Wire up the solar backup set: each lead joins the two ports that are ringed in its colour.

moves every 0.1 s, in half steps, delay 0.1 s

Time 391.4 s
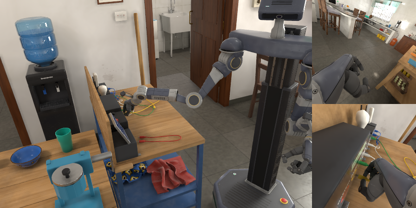C528 R436695593462591486465500594001t519535606i519556608m506545563r490544556l478542551e543658560 L610667430418557503504500600012t517472607i518433607m506457574r490460566l478460559e669683518

R497498497
R497498497
R497496497
R497496497
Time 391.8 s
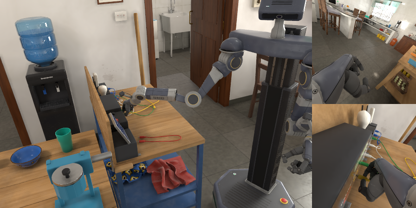C528 R435695592462591486466500594001t518535606i519556608m506545563r490544556l478542551e542657561 L610667430418557503504500600012t517472607i518433607m506457574r490460566l478460559e669683518

R497496497t501512494i502488493
Rt502515492i503486491
Rt502517490i503483489
Rt502519488i501481486
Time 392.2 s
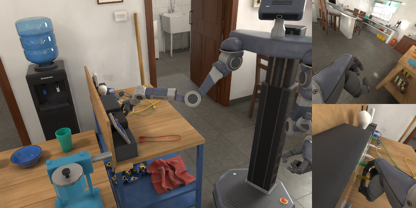C528 R434695592462591486466500594001t518535606i520556608m506545563r490544556l478542551e541656561 L610667430418557503504500600012t517472607i518433607m506457574r490460566l478460559e669683518

Rt503521486i504479485
Rt504523484i505478483
hold
R501496498
R497494495
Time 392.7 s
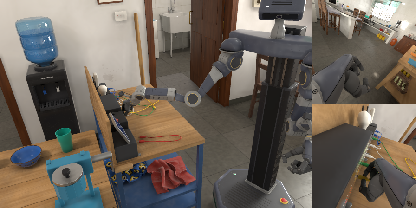C528 R434695592462591486466500594000t518535606i519556608m506545563r490544556l478542551e541656561 L610667430418557503504500600012t517472607i518433607m506457574r490460566l478460559e669683518

R494492492
R492492492
R490492491
R488490489
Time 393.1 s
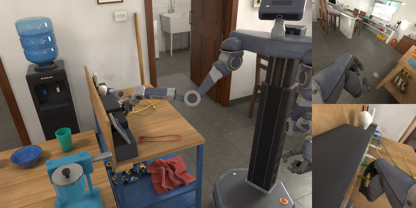C528 R434694591463592486466500594000t517535606i519556608m506545563r490544556l478542551e540656561 L610667430418557503504500600012t517472607i518433607m506457574r490460566l478460559e669683518

R488490489
R488490489
R487488488
R487488488
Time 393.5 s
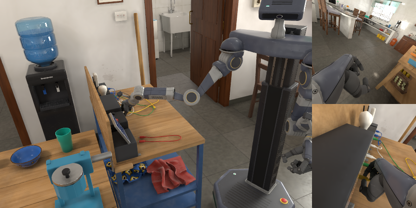C528 R433694591463592486466501594000t517536606i518557608m506545563r490544556l478542551e539654561 L610667431418557503504500600012t517472607i518433607m506457574r490460566l478460559e669683517

R488490489
R491492494
R495494495500496506500
R501496498498498508500
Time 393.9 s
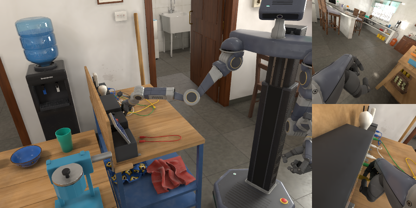C528 R433694591462591486466501594000t516536606i518557608m506545563r490544556l478542551e539654561 L610667430418557503504500600012t517472607i518433607m506457574r490460566l478460559e669683517

R502498499495498513500
R502498499493498519500
R502496499496500515500
R501496498
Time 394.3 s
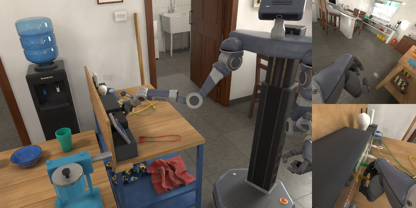C528 R433695591453587482465500594000t518536606i519557608m506545563r490544556l478542551e543659561 L610667430418557503504500600012t517472607i518433607m506457574r490460566l478460559e669683517

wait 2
Rt502517490i504483488
R502494501t500505497i501494497
Rt500499500i500501500
R504496501t500498500i500502500
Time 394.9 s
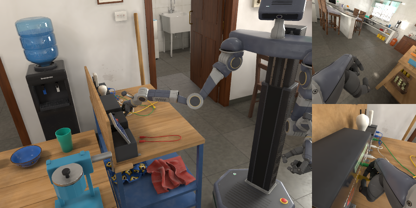C528 R433694591452586483465500594001t517535606i518557608m506545563r490544556l478542551e544660561 L610667430418557503504500600012t517472607i518433607m506457574r490460566l478460559e669683518

R506498502t500497500i500503500
R505496503t500495500i499504499
R508482502t500492502i499509499m500499505r500500503l500499501
R514464502t500496500i499506499m500500506r500498506l501498505
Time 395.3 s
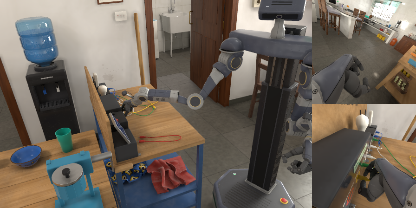C528 R433694591452586482465500594007t517530606i518561608m506545563r490544556l478542551e545660561 L610667430418557503504500600012t517472607i518433607m506457574r490460566l478460559e669683518

R530448506499500502500m500500506r500497507l500498504e511502480
R547442502499502504500m500500506r500499504l501498506
R563458463496508515500m500499505r500500502
R573484420493516527500m500499504r500500502l501500504
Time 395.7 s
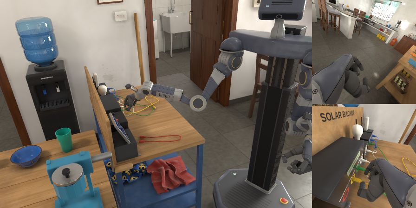C528 R441683591449584483467499594012t517527606i517566607m506544571r490541563l479539556e548661557 L610667430418557503504500600012t517472607i518433607m506457574r490460566l478460559e669682518

R573500395492520531500l500500502
R569506388493520527500r500500502
R563510384494520515500r500499501
R561514386496520501500r500499501
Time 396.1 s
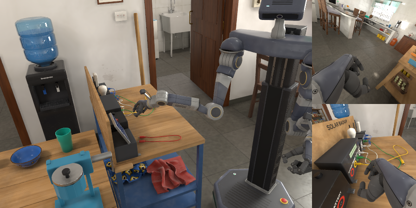C528 R455682568431571487481499598012t517527606i517566608m506543574r490541565l479539559e569672552 L610667430418557503504500600012t517472607i518433607m506457574r490460566l478460559e669682518

R559518387498520485500r500499501
R556520391501520473500
R549522401502518469500
R539528413502516468500
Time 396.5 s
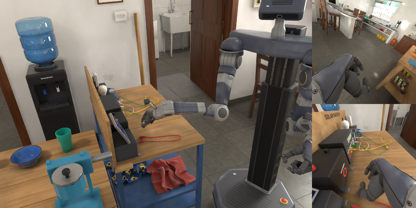C528 R468687545439579497496501600012t517527606i517566608m506543574r490540566l479539559e573669543 L610667430418557503504500600012t517472607i518433607m506457574r490460566l478460559e669682518

R527534430501512471500
R515538450500510477500
R505538472499506487500
R497532489500502494500
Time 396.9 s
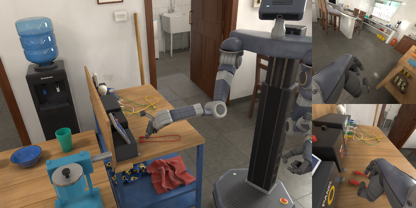C528 R474695531455589502505500600012t517527606i517566608m506543574r490540566l479539559e567660534 L610667430418557503504500600012t517472607i518433607m506457574r490460566l478460559e669682518

R496520499
hold
hold
hold
R489502495500492500500
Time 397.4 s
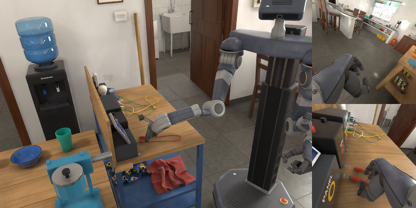C528 R473699530456590503506500600012t517527606i517566608m506543574r490540566l479539559e565659534 L610667430418557503504500600012t517472607i518433607m506457574r490460566l478460559e669682518

R477508492500486500500
R477516494500488500500
R482522497500492500500
R492520500
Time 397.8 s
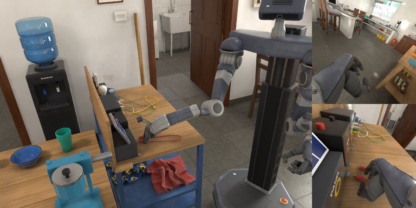C528 R469701529456590500498500600012t517527606i517566608m506543574r490540566l479539559e563658535 L610667430418557503504500600012t517472607i518433607m506457574r490460566l478460559e669682518

R499514504498498501500
R502510509
R501506513
R501504511
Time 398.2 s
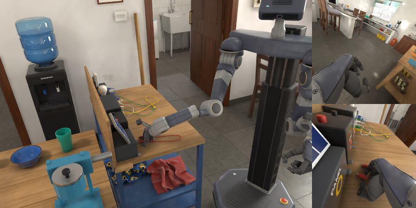C528 R468705529456590498496500600012t517527606i517566607m506543574r490540566l479539559e563659536 L610667430418557503504500600012t517472607i518433607m506457574r490460566l478460559e669682518

R500504506
R501502502
R502500501
hold
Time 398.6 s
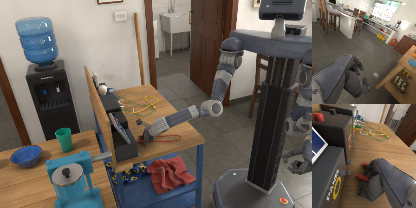C528 R468706530456590498496500600012t517528606i517566607m506543574r490540566l479539559e563659536 L610667430418557503504500600012t517472607i518433607m506457574r490460566l478460559e669682518

hold
Rt500504500i500496500
R502498501t500505500
Ri501495500
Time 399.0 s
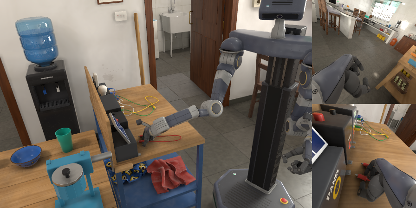C528 R468706530456590498496500600011t518528606i517566607m506543574r490540566l479539559e563659536 L610667430418557503504500600012t517472607i518433607m506457574r490460566l478460559e669682518

Ri501495500
Ri501495500
Rt500501500i500495500
Rt500502500i500495500
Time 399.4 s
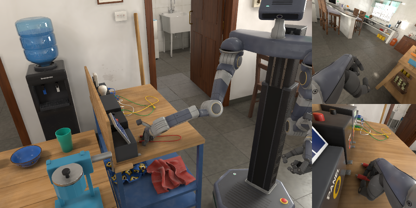C528 R468706530456590498496500600003t518533606i519559608m506543574r490540566l479539559e563659536 L610667430418557503504500600012t517472607i518433607m506457574r490460566l478460559e669682518

R502496501t500499500i500499500
R503486503t501507496i502493496m500500499r500500499l500500499
R504472509t502515491i503487490m500500497r500500497l501500497
R502454525500496500500t503521488i504483487e512504495
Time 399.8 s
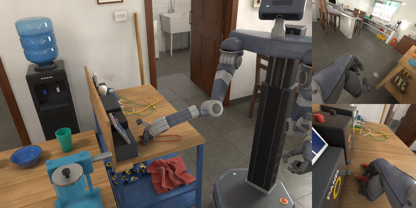C528 R468704530456590498496501600002t518533606i519557608m506543574r490540566l479539559e563659536 L610667430418557503504500600012t517472607i518433607m506457574r490460566l478460559e669682518

R497442543501494498500t502519489i503483488m500500497r500500497
R489438565501492498500t503520489i504482488m500500497r500500497l501500498
R478440585501488498500t502520489m500500497l500500498
R470450600501486498500m500500497r500500497l500500498
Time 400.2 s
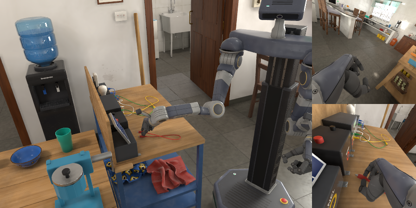C528 R467693539457590496492500600000t518535605i519556607m507543570r490540562l479539556e565661537 L610667430418557503504500600012t517472607i518433607m506457574r490460566l478460559e669682518

R467462609502484501500m500500497r500500497l500500498
R467480611502484501500
R468498607501484498500i504481487m500500497r500501498l500501498
R466512597501486498500
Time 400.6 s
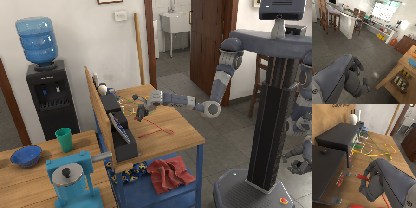C528 R460685562459591492480500598000t518536606i519557607m507543566r491540559l479539553e561664543 L610667430418557503504500600012t517472607i518433607m506457574r490460566l478460559e669682518

R469522581500488500500
R468528558500490500500m500501498r499501499l500501499
R467530539500492500500
R470526519
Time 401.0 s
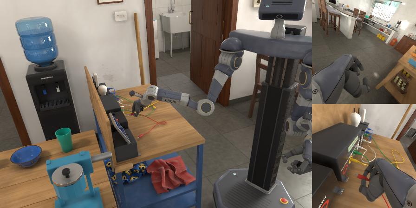C528 R452689580461591488471501596000t518536606i519556608m507544564r490541557l479540552e556664550 L610667430418557503504500600012t517472607i518433607m506457574r490460566l478460559e669682518

R478522505t503519488m500501500r500501499l500501499
R488510497502500501500
R499502498
hold
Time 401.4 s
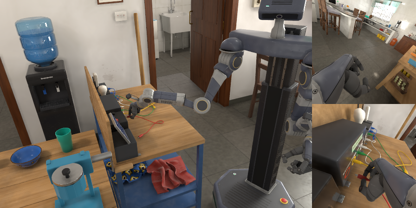C528 R446694582462591487469500595000t518535606i519556608m507545563r490542556l478542551e552663553 L610667430418557503504500600012t517472607i518433607m506457574r490460566l478460559e669682518

hold
R490500497500496500500t503521486i505479485r500501500
R479502494500492500500t503522485i505478484
R479500494i505478483
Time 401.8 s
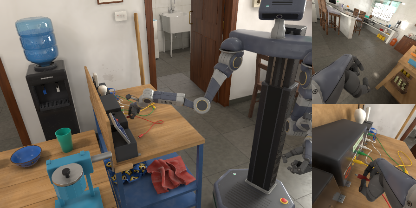C528 R446695582462591487468500595000t518536606i519556608m507545563r490542556l478542551e551662553 L610667430418557503504500600012t517472607i518433607m506457574r490460566l478460559e669682518

R485498494499498502500t503523485
R491498496
R494498498
R494496498
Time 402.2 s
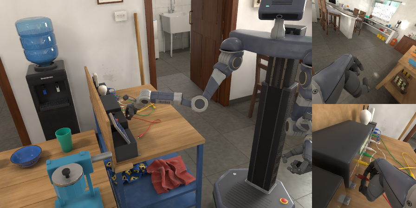C528 R441695580462591486465500594000t518536606i519556608m507545563r490543556l478542551e549660553 L610667430418557503504500600012t517472607i518433607m506457574r490460566l478460559e669682518

R495496497
R497498497
R497496497
hold
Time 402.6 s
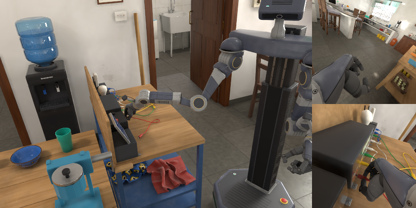C528 R440695580462591486466500594000t518536606i519557608m507545563r490543556l478542551e547659554 L610667430418557503504500600012t517472607i518433607m506457574r490460566l478460559e669682518

hold
R495492497
R493490496
R491490494
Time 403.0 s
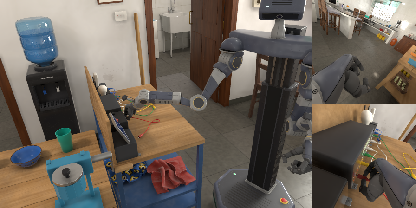C528 R440695580462591486466500594000t517536606i519557608m507545563r490543556l478542551e547659554 L610667430418557503504500600012t517472607i518433607m506457574r490460566l478460559e669682518

R489490493
R488490491
R487490488
R487492488
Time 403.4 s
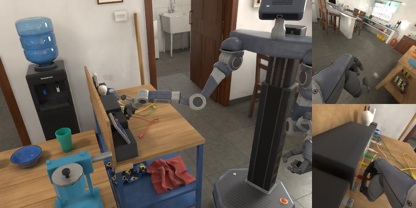C528 R439694580462592486466500594000t515536606i518557608m507545563r490543556l478542551e546658554 L610667430418557503504500600012t517472607i518433607m506457574r490460566l478460559e669682518

R485492488
R487490488
R487490488
R490492489
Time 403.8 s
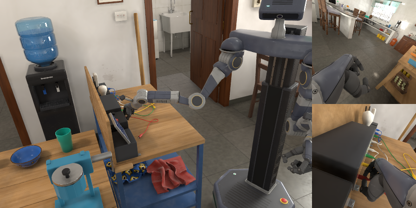C528 R438694579462592487466500594000t515536606i518557608m507545563r490543556l478542551e545657554 L610667430418557503504500600012t517472607i518433607m506457574r490460566l478460559e669682518

R494494492
R499496496498498506500
R502498499496498509500
R502500499494498515500e520516493
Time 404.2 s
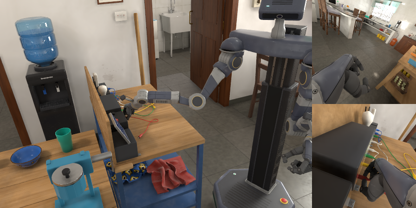C528 R438694579461591486466500594000t516536606i518557608m507545563r490543556l478542551e546658554 L610667430418557503504500600012t517472607i518433607m506457574r490460566l478460559e669682517

R502498499493498517500
R502496499497498512500
R501496498498500506500
hold
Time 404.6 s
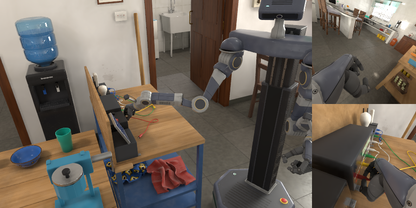C528 R438695579453586482465500594000t517536606i518557608m507545563r490543556l478542551e550661553 L610667430418557503504500600012t517472607i518433607m506457574r490460566l478460559e669682518

hold
R502496499t503518489i504482488
Rt501507497i501493497
R504496501t500499500i500501500
Rt500498500i500502500
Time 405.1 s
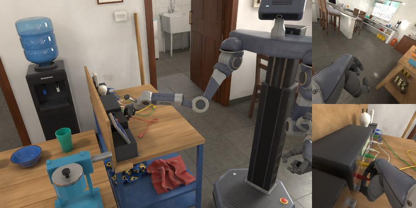C528 R438695579452586482466500594000t517536606i518557608m507545563r490543556l478542551e550662553 L610667430418557503504500600012t517472607i518433607m506457574r490460566l478460559e669682518

R504498501t500497499i500503499
R505496503t500496501i500503499
R508482502t500492500i499508499m500499505r500499502l500499504
R514462502t500495500i499506500m500499506r500498506l500499503
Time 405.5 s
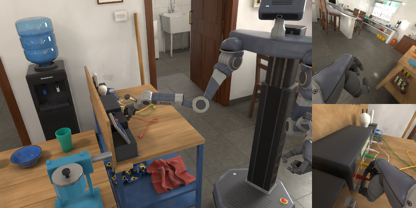C528 R439694579452586482466500594005t517532606i518560608m507545563r490543556l478542551e551662553 L610667430418557503504500600012t517472607i518433607m506457574r490460566l478460559e669682518

R531446506500496500500m500500506r500499504l501498506
R550440507501492498500t501501500m500500506l500500503
R565458482503474497500m500499505r500500502l500500503
R572480455503454497500l500500502
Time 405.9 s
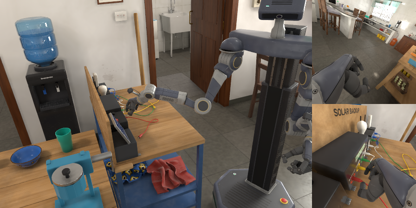C528 R445684580452586481463500593013t517527606i517566608m507544570r490541561l478540556e554663551 L610667430418557503504500600012t517472607i518433607m506457574r490460566l478460559e669682518

R571494442503446495500
R566498439505444495500m500500501r500500502
R559502441505448495500l501500501
R552508445503454495500r500500502
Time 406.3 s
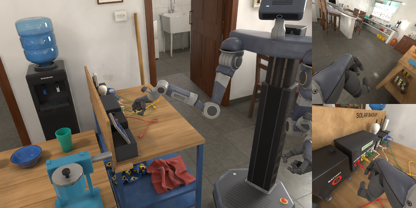C528 R460681568465588468431499573011t517528606i517566608m507543574r490541563l478540558e566672553 L610667430418557503504500600012t517472607i518433607m506457574r490460566l478460559e669682518

R540520450501462496500r500500502
R527532460501472496500l500499501
R513536473501484498500r500499501
R505534483500492500500
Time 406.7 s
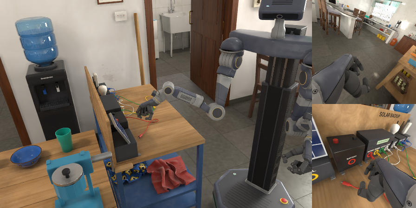C528 R470686557478590462413500550011t518528606i517566608m507543574r490541565l479540559e574676557 L610667430418557503504500600012t517472607i518433607m506457574r490460566l478460559e669682518

R500520494
R500506500
hold
hold
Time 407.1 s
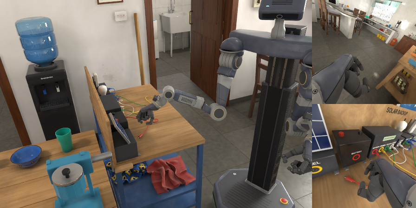C528 R470691555479590461412500547011t518528606i517566608m507543574r490540566l479539560e576677558 L610667430418557503504500600012t517472607i518433607m506457574r490460566l478460559e669682518

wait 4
R491500485
R483504469500502500500
R479512455
R477520453500502500500
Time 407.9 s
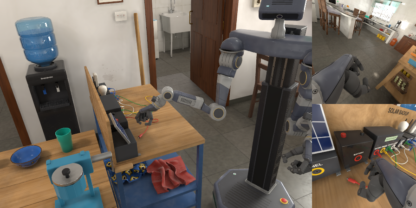C528 R468691551479590461412500547011t518528606i517566608m507543574r490540566l479539560e574676557 L610667430418557503504500600012t517472607i518433607m506457574r490460566l478460559e669682518

R486532467
R495542486
R501540498
R501532502
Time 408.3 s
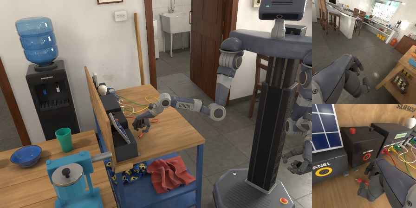C528 R464698544479590462412500548011t518528606i517566608m507543574r490540566l479539560e574676555 L610667430418557503504500600012t517472607i518433607m506457574r490460566l478460559e669682518

R501526502
R502518501
R502512501
R502508501
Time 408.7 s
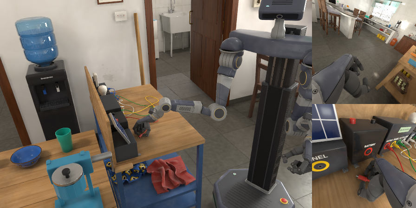C528 R464704544479590462412500548011t518528606i517566608m507543574r490540566l479539560e575677557 L610667430418557503504500600012t517472607i518433607m506457574r490460566l478460559e669682518

hold
hold
Rt500505500i501495500
hold
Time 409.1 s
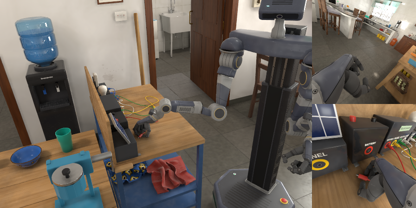C528 R464705544479590462412500548011t518528606i517566608m507543574r490540566l479539560e575677557 L610667430418557503504500600012t517472607i518433607m506457574r490460566l478460559e669682518

Ri501495500
Ri500495500
Ri500495500
Rt499501500i500495500
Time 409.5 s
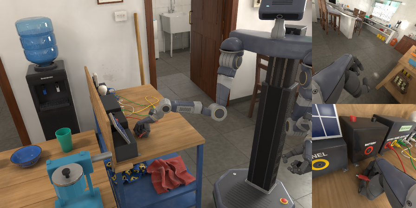C528 R464706544479590462412500548004t518533606i518560608m507543574r490540566l479539560e575677557 L610667430418557503504500600012t517472607i518433607m506457574r490460566l478460559e669682518

Rt500498500i500499500
R502496501t501506496i502493496m500500499r500500499l500500499
R502484501t502515492i503487491m500500497r500500497l501500497
R501468502500504500500t502517491i503485490
